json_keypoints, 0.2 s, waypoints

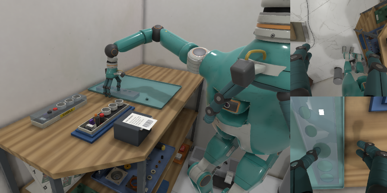R 409 -553 31, 0 0 -100, 86 51 0, 85, tips 0 -52 145, 12 51 147, -12 50 147. L 522 263 288, 0 0 -100, 0 -100 0, 126, tips 0 75 145, 12 -74 147, -12 -74 147. Base. Camera 783 371 462, -49 -76 -42, -85 53 3
{"right": {"points": [408.3, -552.9, 151.1, 363.7, -580.2, 31.0, 453.9, -526.0, 31.3], "thumb": [0.0, -51.8, 145.4], "index": [11.5, 50.5, 146.7], "middle": [-11.5, 50.5, 146.8]}, "left": {"points": [522.2, 263.2, 408.3, 522.3, 190.1, 288.3, 522.2, 336.2, 288.2], "thumb": [0.0, 75.1, 145.4], "index": [11.5, -74.1, 146.5], "middle": [-11.5, -74.1, 146.5]}, "base": [0.0, 0.0, 0.000]}

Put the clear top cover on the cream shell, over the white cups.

{"right": {"points": [400.4, -557.4, 151.1, 355.5, -584.8, 31.0, 446.1, -530.4, 31.3], "thumb": [0.0, -51.9, 145.1], "index": [11.5, 50.8, 146.7], "middle": [-11.5, 50.9, 146.7]}, "base": [0.1, 0.0, 0.000]}
